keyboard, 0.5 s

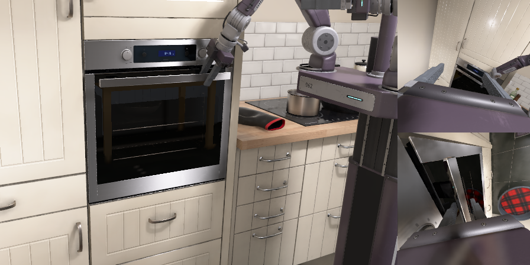R 37 311 1674, -41 86 29, 43 47 -77, 39. L 293 11 1190, -88 7 47, 46 -9 88, 110. Camera 1503, 1 30 95, 100 -4 0

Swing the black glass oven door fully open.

R> x39
